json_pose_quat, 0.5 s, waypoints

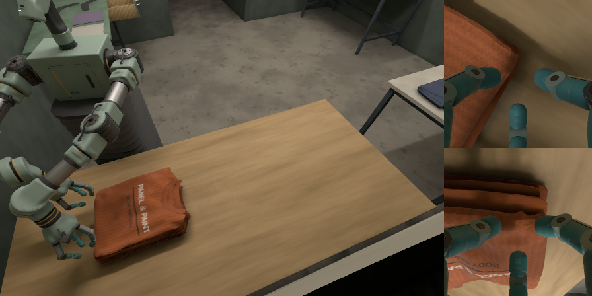R 520 19 120, -3 38 -92, -97 23 12, 36, tips 0 -26 146, 22 13 147, -22 13 147. L 712 66 120, 34 25 -91, 92 -27 28, 36, tips 0 26 146, 23 -13 147, -23 -13 147. Base. Camera 937 537 893, -61 4 -79, 10 99 -2
{"right": {"position": [0.520, 0.019, 0.120], "rotation": [0.107, -0.600, 0.776, 0.161], "gripper": 0.036, "thumb": [0.000, -0.026, 0.146], "index": [0.022, 0.013, 0.147], "middle": [-0.022, 0.013, 0.147]}, "left": {"position": [0.712, 0.066, 0.120], "rotation": [0.009, 0.766, 0.606, 0.216], "gripper": 0.036, "thumb": [0.000, 0.026, 0.146], "index": [0.023, -0.013, 0.147], "middle": [-0.023, -0.013, 0.147]}, "base": [0.000, 0.000, 0.000]}

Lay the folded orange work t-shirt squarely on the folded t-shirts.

{"right": {"position": [0.511, 0.009, 0.189], "rotation": [0.049, -0.606, 0.791, 0.072], "thumb": [0.000, -0.027, 0.146], "index": [0.022, 0.013, 0.146]}, "left": {"position": [0.692, 0.053, 0.190], "rotation": [0.036, 0.781, 0.604, 0.157]}}
